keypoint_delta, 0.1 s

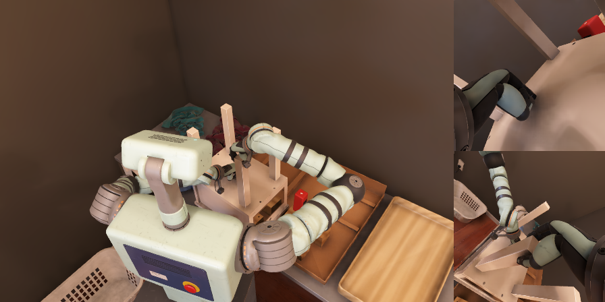R -36 890 871, 2 100 9, -72 -5 70, 28, tips 11 18 104, 18 58 105, 4 59 105. L -53 1130 1023, 33 91 26, -71 42 -56, 0, tips 18 -37 68, 14 -43 105, 5 -37 62. Base. Camera 1373, -6 69 72, 100 9 0

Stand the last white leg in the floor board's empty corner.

R496503505485499499530501493t505525493i499486496m500491497 L502508503498502498498502498t500500500i499495500m499500500 B500500500
